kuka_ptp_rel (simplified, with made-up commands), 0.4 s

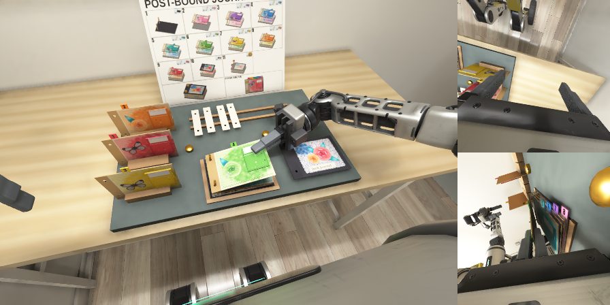R joints 47 55 -73 81 -28 77 -17, 374 -163 855, -28 94 -21, -1 -22 -98, 6. L joints 97 78 -81 139 -76 100 -118, 280 270 1000, 0 0 -100, 0 100 0, 110. Torso joints 388. Base. Head -15 54. Camera 110 -19 1251, 56 -15 -81, -26 -96 0

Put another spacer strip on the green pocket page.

R: PTP_REL {A1 0.07, A2 0.02, A3 0.00, A4 -0.03, A5 -0.01, A6 -0.03, A7 0.07}
R: GRIP(34.2)
